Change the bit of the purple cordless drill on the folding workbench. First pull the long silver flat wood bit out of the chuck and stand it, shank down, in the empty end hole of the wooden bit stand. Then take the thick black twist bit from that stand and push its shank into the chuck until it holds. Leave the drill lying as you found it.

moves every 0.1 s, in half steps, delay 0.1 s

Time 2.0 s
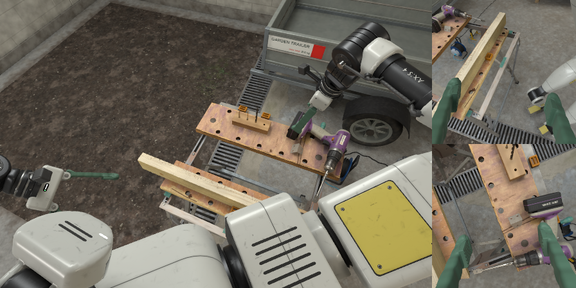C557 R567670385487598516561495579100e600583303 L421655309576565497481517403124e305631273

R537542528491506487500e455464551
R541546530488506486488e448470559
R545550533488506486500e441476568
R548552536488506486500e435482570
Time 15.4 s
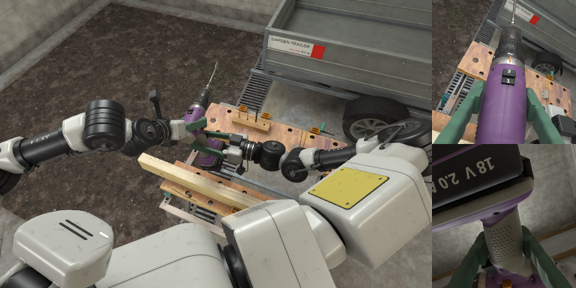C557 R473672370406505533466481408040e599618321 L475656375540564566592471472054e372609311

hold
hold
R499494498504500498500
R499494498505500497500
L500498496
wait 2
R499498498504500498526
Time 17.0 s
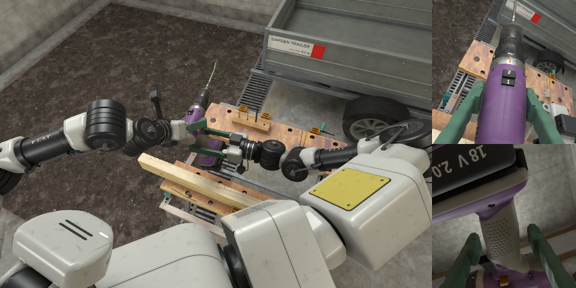C557 R473672370406506533466483407070e600618319 L475656375539565565592472472054e372608311

R534498487
R546496480
R553496476e554568379
R553496476e543574376
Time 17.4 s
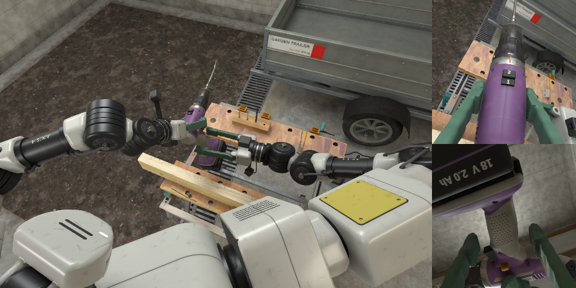C557 R482671367406506533466483407075e609627301 L475656375540565565592472472054e372608311

R543496482e524552408
R527498488e510526447
R513500495
R504500498
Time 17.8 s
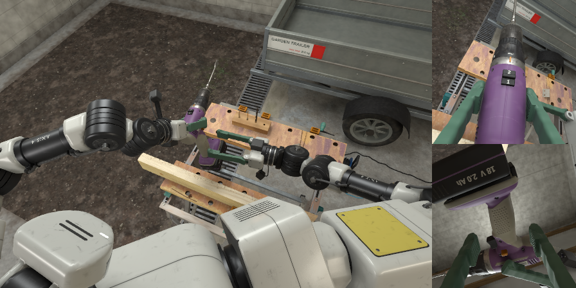C557 R489671364406506533466483407075e613635287 L475656374540565565592472472054e372608311

hold
hold
R502490504507498496493 L495488498502502499500
R507478512513498491486 L488482502504506500500
R513462525521498484500 L479472507506514499500
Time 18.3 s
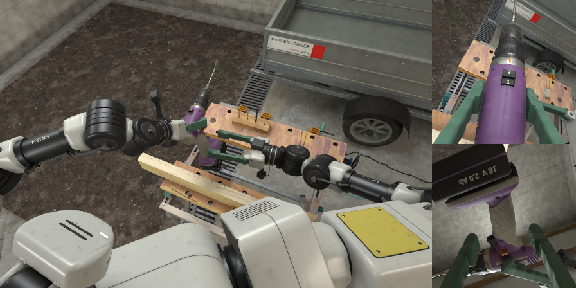C557 R490670365406507533467487407073e613635286 L475656375540565565592473471054e371608311

R518448534530496480486 L469464510507520501500
R521436543540494472500 L458450511508524503500
R524428550545494469493 L455448513508526503500
R528424553547494469500 L456450514508526503500
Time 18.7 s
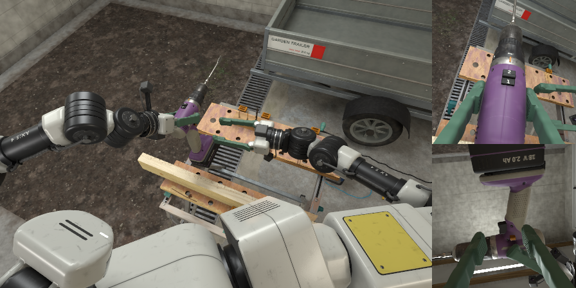C557 R494658373406515532470516406051e613634287 L468649377548563561586478455054e358606309

R526422554547492469494 L457452516508526503500
R520424559547490469500 L457450516509526504500
R512426561545488469494 L454452515509526504500
R504426563545486469500 L454452515507526505500
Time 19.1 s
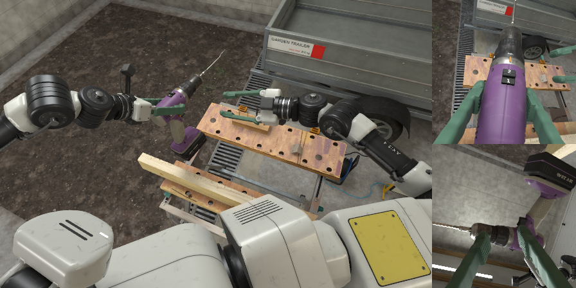C557 R499642386409525533485553417039e611627296 L458640381557563553576485436054e349603305

R498428564545484469494 L452452516508526507500
R493430569545484469500 L455450517510524506500
R493432569543484470500 L452454516510522506500
R493438560540484472500 L457456513508522507500
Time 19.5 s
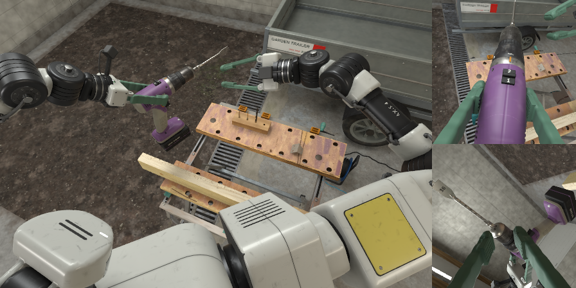C557 R499627401411534531509579439030e604612311 L448632385563564544562493422054e346597302

R493446551534486478500 L464462512507518505500
R496460536526492484500e472464533 L477472508506512503500
R500476521515496490500e483482520 L486480503503506501500
R502490508506498494500 L493484499502502499500
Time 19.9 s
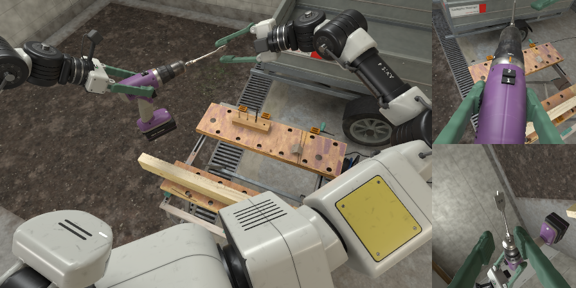C557 R497617411414540531526588460030e598603319 L441626388565566538551499414054e346592301

R500494500
hold
hold
hold
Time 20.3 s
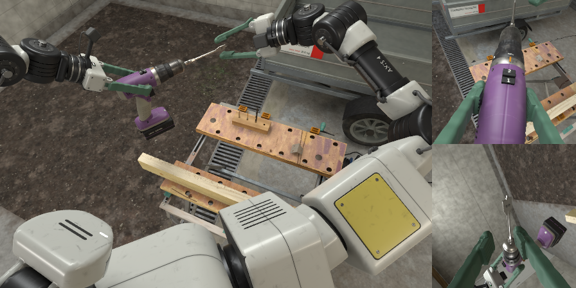C557 R497616412414541531528588461030e597603319 L441626388566565538551499414054e346592301

hold
R504500498
hold
L500492496
R501500497
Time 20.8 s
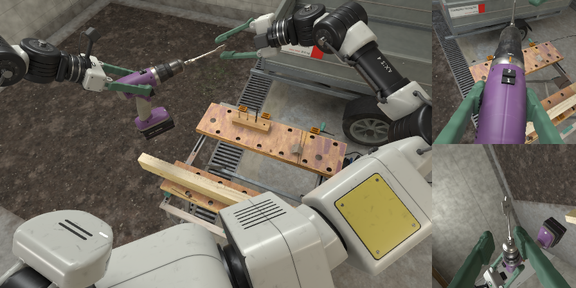C557 R498616412414541531528588461030e597603319 L441626388565565538551499414054e346592301

hold
hold
R496504502501500502494
R492512506499500503500
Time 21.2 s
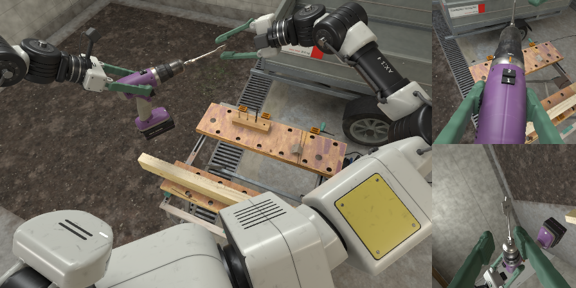C557 R498616412414541531528588461030e597603319 L441626388566565538551499414054e346592301

R484520513498500505500
R478524518497500506500
R476526519497500506500 L499492498503500496500
R476520515
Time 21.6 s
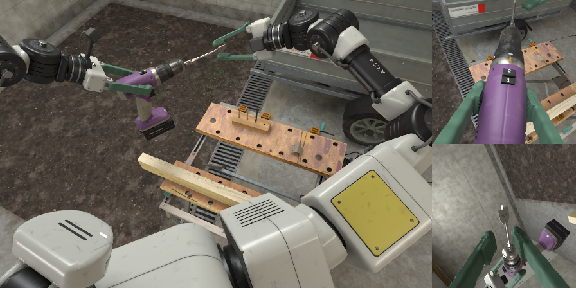C557 R494621416413538530525588459024e595604323 L441626388566565538551499414054e346593301

R481512508499500503500
R489504501
hold
L500490496
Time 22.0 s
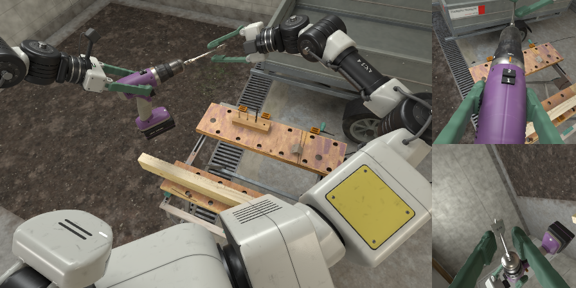C557 R490624418412537530523588459024e594604324 L441626388566565538551499414054e346593301

R499498498500500500476
R499498498
hold
hold
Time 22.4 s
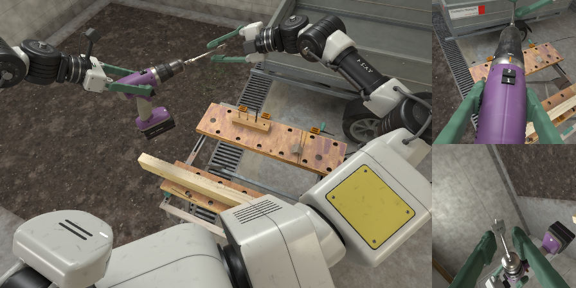C557 R490624418412537530523588459016e594604324 L441626388566565538551499414054e346593301

hold
hold
hold
hold
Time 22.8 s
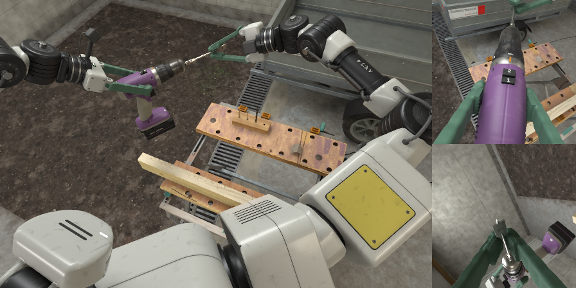C557 R490624418412537530523588459004e594604324 L441626388566565538551499414054e346593301

R502500499
R504500500
R508498503
R513498502
R517498507
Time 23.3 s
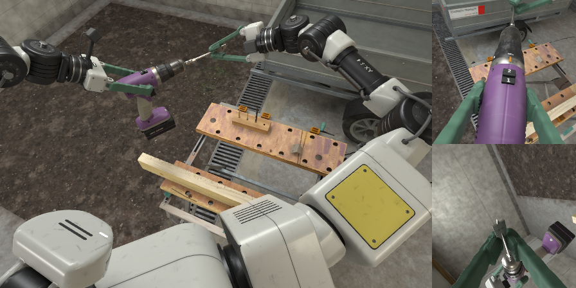C557 R491624418412537529524588459004e594603325 L442626388566565538551499414054e346593301

R521498509
R524498512
R527498513
R531500515
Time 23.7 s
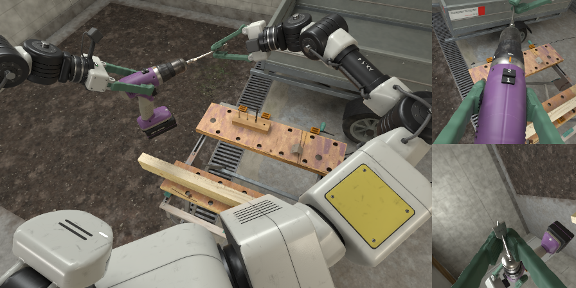C557 R493624420412537529524588459004e593603325 L443626389566565538551499414054e347593301

R529498512
R518498509
R521498509
R521498509
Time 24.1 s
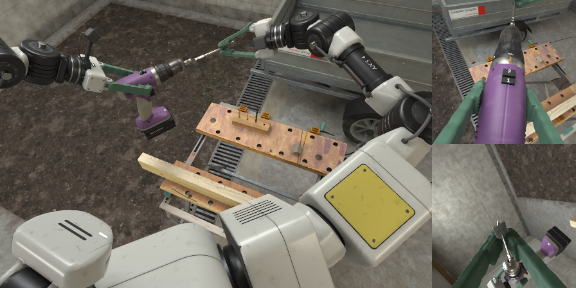C557 R499624423412537530523588459004e594603325 L441626388566564538551499414054e345593301

R518498509
R514498506
R508496503 L498490496500500500500
hold
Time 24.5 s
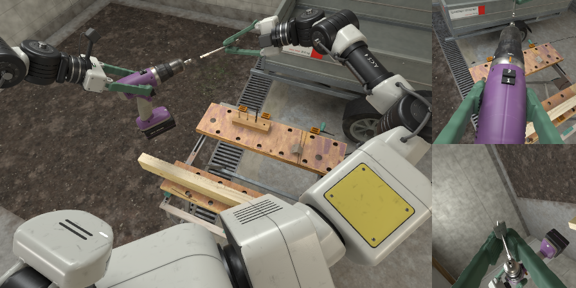C557 R502624425412537530523588459004e593603325 L441626388566565538551499414054e346593301

hold
hold
R506506494504502495500 L498492496
R512514493510504488500
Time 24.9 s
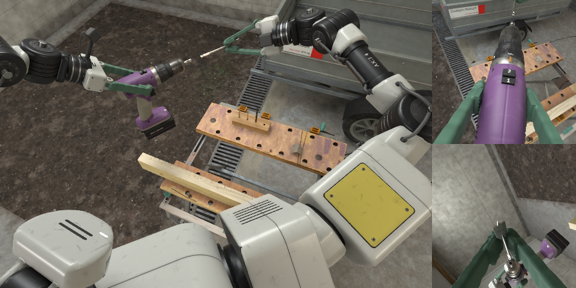C557 R502625425413538531524588460004e594603324 L441626388566565538551499414054e346593301

R520526491514508479500
R526538489520510469500
R535550486524514460500
R539554484529516456500
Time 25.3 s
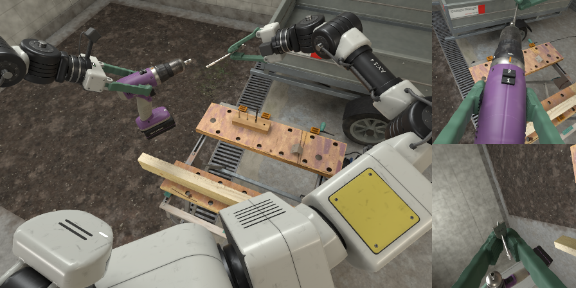C557 R508633423425550543540586470004e598603319 L441626388566565538551499414054e346593301

R541558483528516454500e522520473
R541562483526514450500e514520484
R541564483523514449500
R541566483520514449500
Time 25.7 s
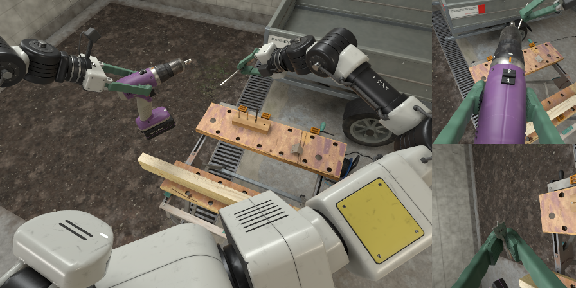C557 R517646420451562562567572480004e601607315 L441626388566565538551499414054e346593301

R540570481518514448500
R539572479517514446500
R542578478514514445500
R544582477512514446500
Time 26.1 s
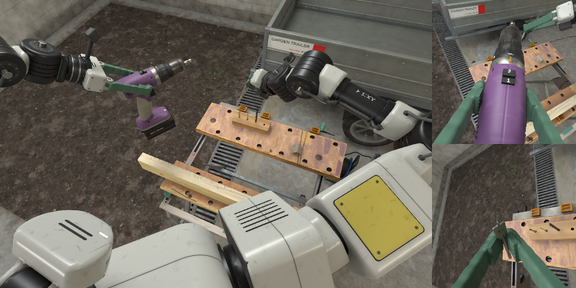C557 R526663416484566573588543480004e599606317 L441626388566565538551499414054e346593301

R546588476508514446500
R549592477504514448500
R546586489503510455500e435486573
R539578505503508467500e442504562
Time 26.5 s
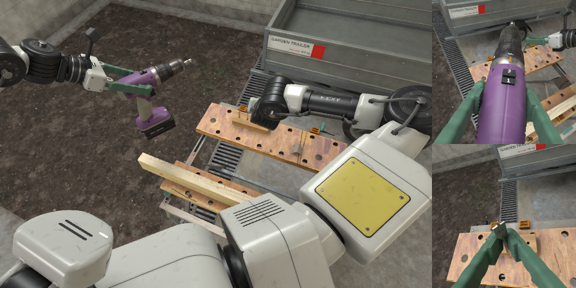C557 R536682412515562577596509474004e588601330 L441626388566565538551499414054e346593301

R532566522500506479500
R525554534499504489500
R517542541
R512534536
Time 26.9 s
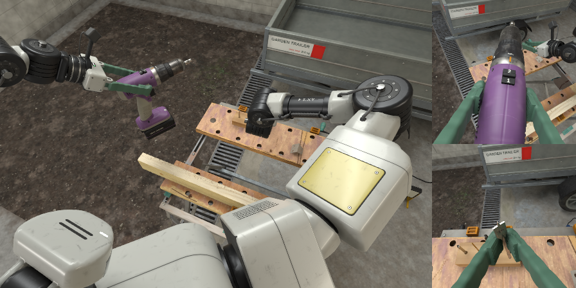C557 R542695419524560576596499470004e581604337 L441626388566565538551499414054e346593301

R510522527501498502500
R507512517
hold
R500500500
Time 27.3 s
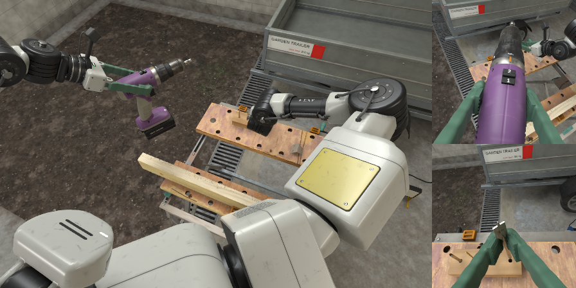C557 R543698424523560576596500471004e582606338 L441626388566565538551499414054e346593301

L498492496
R499498498
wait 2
R499496498
hold
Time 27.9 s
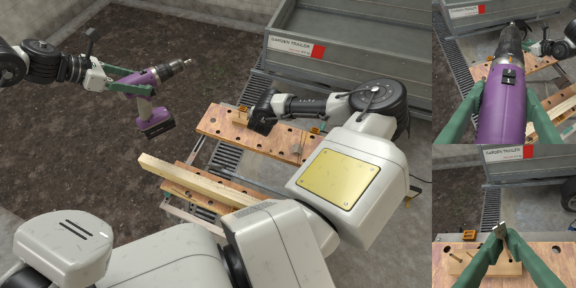C557 R543698424523560577596500471004e582606338 L441626388566565538551499414054e346593301

hold
R499498498
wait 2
R499502498498500501500
R502506499495500503500
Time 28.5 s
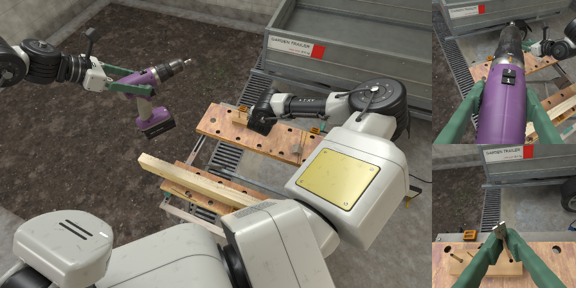C557 R543698424523560576596500471004e581606338 L441626388566565538551499414054e346593301

R503508501493500504500
R503508501493500504500
R500510500492500502500
R501508502492500502500
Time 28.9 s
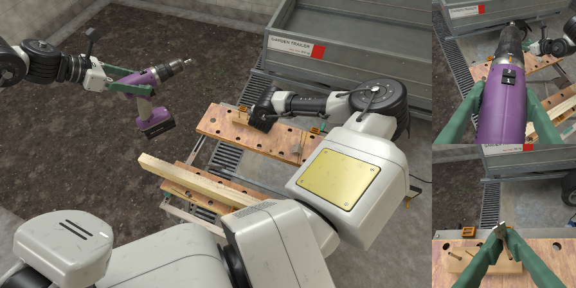C557 R543701425521565573596500471004e581606338 L441626388566565538551499414054e346593301

R503506505492500502500
R503506505495500503500
R502506504496500502500
R501506502
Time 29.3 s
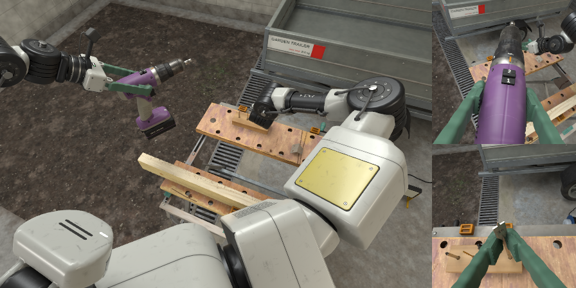C557 R543703426521569570596501471004e581606338 L441626388566565538551499414054e346593301

R501506502
R501506502
R501506497504500498500
R500504491508500498500
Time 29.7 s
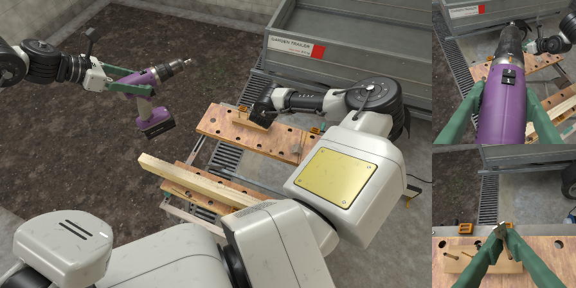C557 R543704427521568570596500471004e580606339 L441626388566565538551499414054e346593301

R499504489508500498500
R497504490508500498500
R498506492508500498500
R498506492508500498500
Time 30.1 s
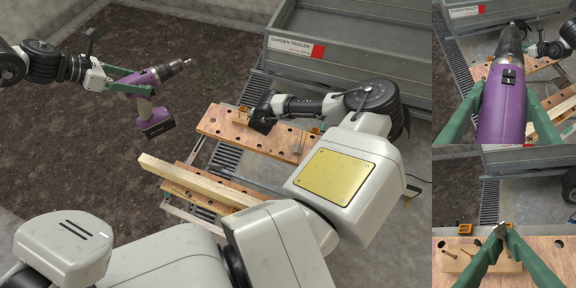C557 R543706425522564574596500471004e580608339 L441626388566565538551499414054e346593301

R498506492508500498500
R499508494
R501510497
R499510498
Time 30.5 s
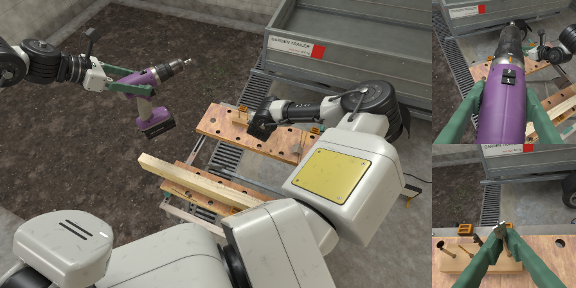C557 R543708424523561576596501471004e579609340 L441626388566565538551499414054e346593301

R499506498
hold
hold
R501500497500500500520
hold
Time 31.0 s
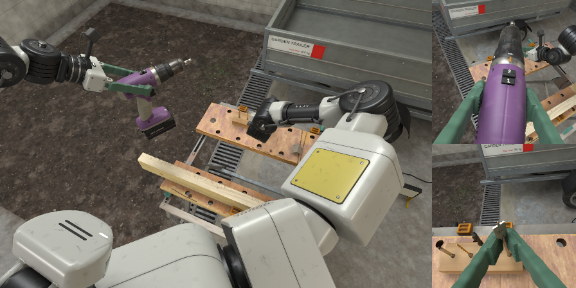C557 R543709424523561576596501471004e579610340 L441626388566565538551499414054e346593301

hold
hold
hold
hold
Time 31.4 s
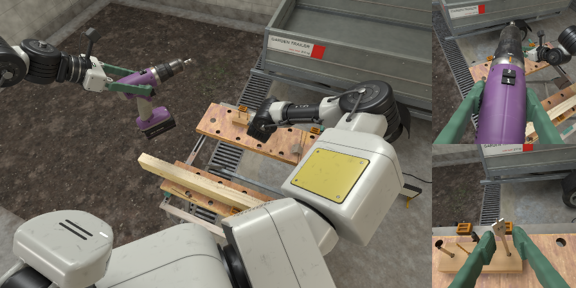C557 R543709424523561576596501471026e579610340 L441626388566565538551499414054e346593301

R500498496
R496498488
R493498479e505506497
R490498469
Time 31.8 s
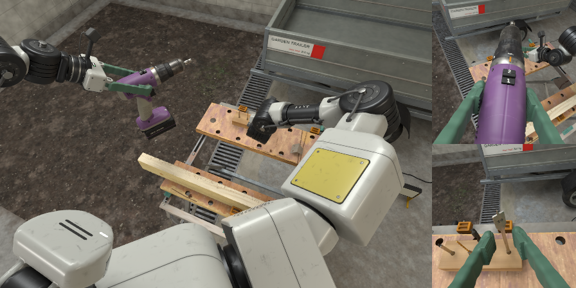C557 R542709422522561576596501471026e580610340 L441626388566565538551499414054e346593301

R486504465500498500500
R475510470502496499500
R468518483501494497500
R464524501500494500500
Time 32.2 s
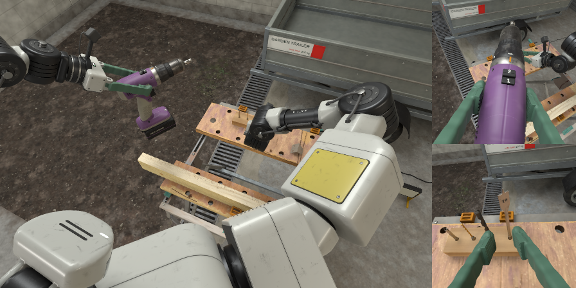C557 R537711416521560577596500474026e578611342 L441626388566565538551499414054e346593301

R464524510500494500500
R473516510502494499500
R485508506
R494502501500498500500
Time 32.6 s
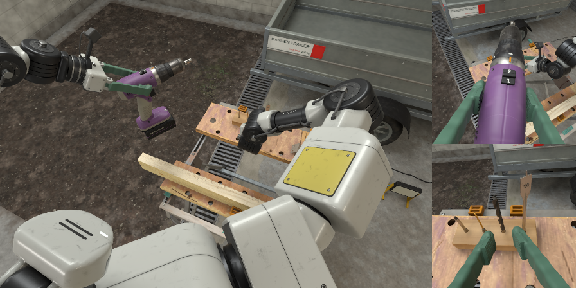C557 R531716418518560578597500477026e573613345 L441626388566565538551499414054e346593301

hold
R502498499
hold
R502500499
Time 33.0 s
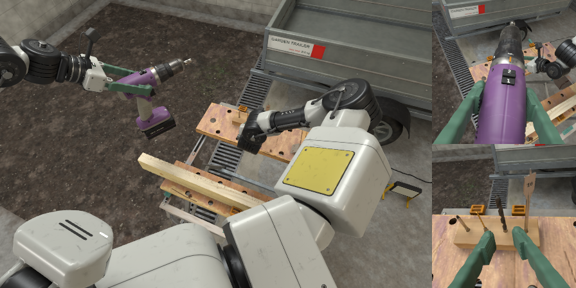C557 R531716418518560578597500478026e573613345 L441626388566565538551499414054e346593301

R503500505
R505502513
R505504522
R506506528
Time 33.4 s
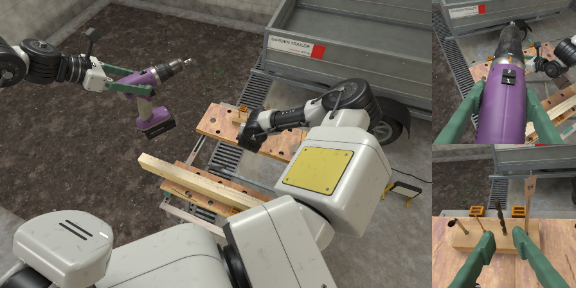C557 R532717421518560578597500477026e572613346 L441626388566565538551499414054e346593301

R510506531
R509504529
R506502520
R503500510
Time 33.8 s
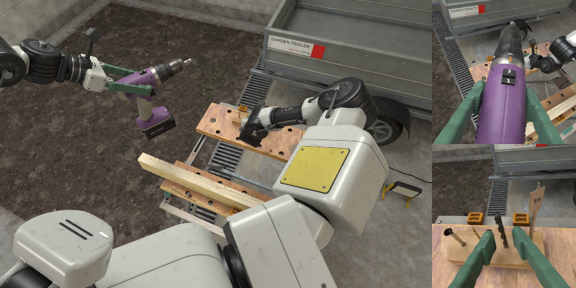C557 R534718428518560578597500478026e570613347 L441626388566565538551499414054e346593301

hold
hold
R499498498500500500474
hold
hold
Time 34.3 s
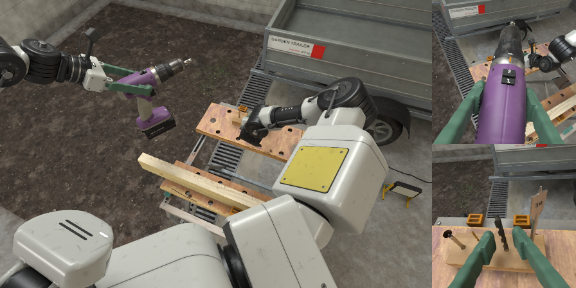C557 R534718428518560578597500478024e570613347 L441626388566565538551499414054e346593301

hold
hold
hold
hold
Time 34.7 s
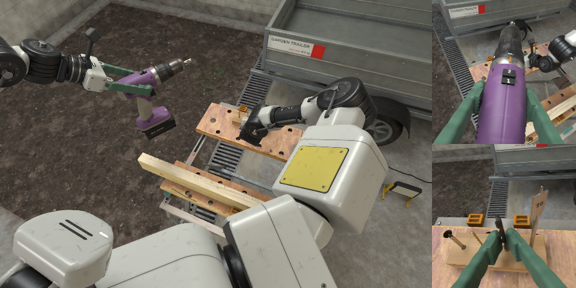C557 R534718428518560578597500478006e570613347 L441626388566565538551499414054e346593301

hold
R501488497
R501476497
R501456497e520486487
R500438496
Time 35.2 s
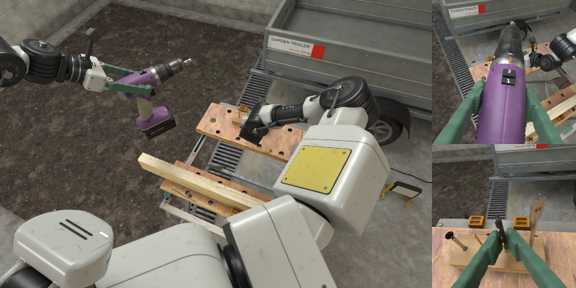C557 R534713428518560578597500478006e572611345 L441626388566565538551499414054e346593301

R496424484
R493416470
R489414454501502502500
R486414444501502506500
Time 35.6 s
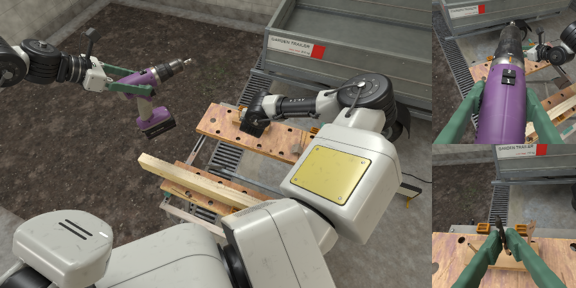C557 R532696422517560578598501478006e578604340 L441626388566565538551499414054e346593301

R485412449499498514500
R485410463497496524500
R487406484495494539500e584516415
R485402501494492548500e587540407
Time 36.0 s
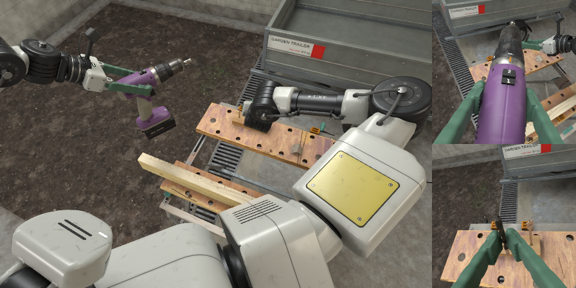C557 R529677414504564577596518480006e591601327 L441626388566565538551499414054e346593301

R479402511492488554500
R474408516489488556500
R466414518486488555500
R461420516485488553500 L496492497
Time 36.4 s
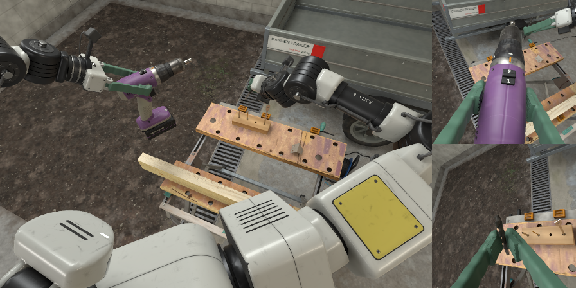C557 R524657418472565570583553484006e602608314 L441626388566565538551499414054e346593301

R458424515482488552500
R460428514480488551500
R456430512477488551500
R451432510473486548500
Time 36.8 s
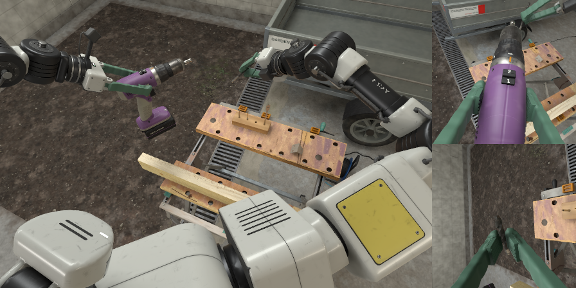C557 R514642421442559556559578479006e601606315 L441626388566565538551499414054e346593301

R447434507472486546500
R446434504471486544500
R447442498472486542500
R450450495476488535500
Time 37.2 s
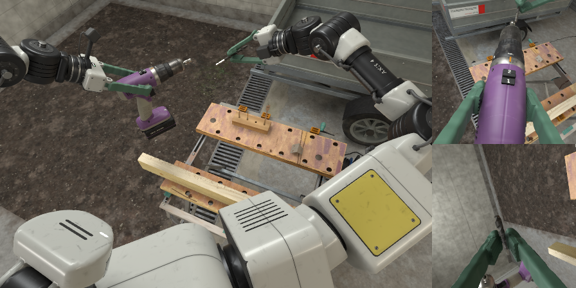C557 R503628423420547537535587465006e595601322 L441626388566565538551499414054e346593301

R454464490484492525500
R459476487491494516500e493508513
R470486486e497514508
R482494487e501508502
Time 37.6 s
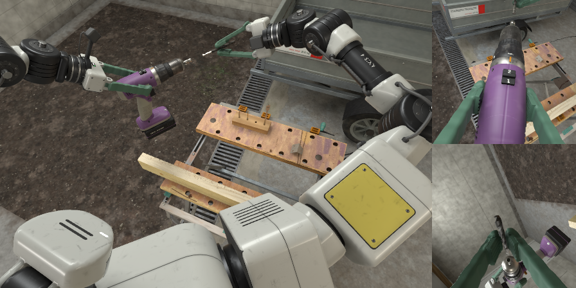C557 R494623421413539529525588459006e593602325 L441626388566565538551499414054e346593301

Re500502500
R498498496498500501500
hold
hold
